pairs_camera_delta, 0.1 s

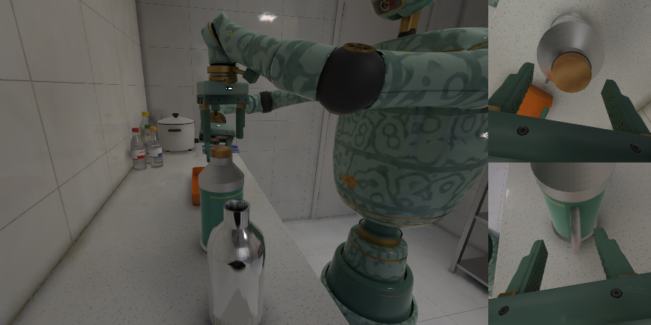R -76 -13 696, 14 87 -46, -94 -4 -35, 54. L -48 -65 542, -1 96 30, -82 16 -55, 78. Base. Camera 412, 2 -95 -31

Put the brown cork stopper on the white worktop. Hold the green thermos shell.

R: position x=+2 y=+8 z=-4 rotation rx=-0.3 ry=+8.4 rz=-4.9 | L: position x=-2 y=+0 z=+7 rotation rx=+0.3 ry=+9.5 rz=+3.2 | base forward=+0 left=+0 turn_left=+0.0
